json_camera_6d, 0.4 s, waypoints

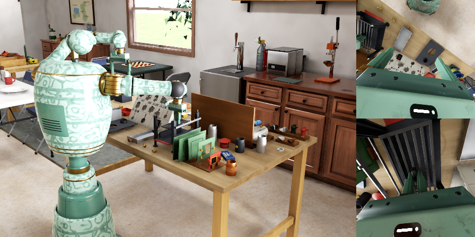R -4 20 2283, 0 95 31, -76 -20 62, 10. L -351 -278 2260, 0 95 31, -90 -13 42, 110. Base. Camera 872, 0 -95 -31
{"right": {"position": [-0.004, 0.020, 2.283], "rotation": [-0.650, 0.233, -0.723, -0.760, -0.198, 0.620], "gripper": 0.010}, "left": {"position": [-0.351, -0.278, 2.260], "rotation": [-0.437, 0.277, -0.856, -0.899, -0.134, 0.416], "gripper": 0.110}, "base": [0.000, 0.000, 0.000]}

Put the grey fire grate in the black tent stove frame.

{"right": {"position": [-0.006, 0.027, 2.285], "rotation": [-0.660, 0.231, -0.715, -0.751, -0.203, 0.628], "gripper": 0.000}, "left": {"position": [-0.352, -0.278, 2.259], "rotation": [-0.437, 0.278, -0.855, -0.899, -0.134, 0.416], "gripper": 0.110}, "base": [0.000, 0.000, 0.000]}
